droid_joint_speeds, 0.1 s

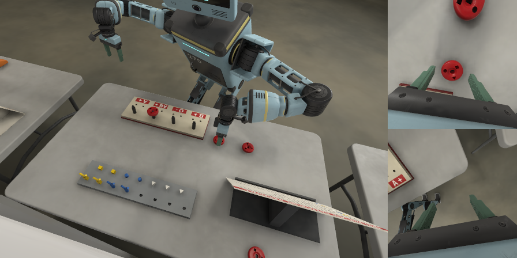R joints 134 80 -87 123 -81 101 -146, 400 -391 182, 0 0 -100, 16 -99 0, 80. L joints 140 76 -122 137 -99 77 -5, 354 326 41, 0 1 -100, 92 40 1, 80. Torso joints 317. Base. Camera 881 545 788, -50 -36 -79, -64 76 6

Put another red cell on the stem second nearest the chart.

[0.00, 0.00, 0.00, 0.01, 0.00, 0.00, 0.01, 0.27, -0.08, -0.03, -0.03, -0.03, -0.09, -0.08, 0.06, 0.27, 0.000, 0.000, 0.000, 0.00]
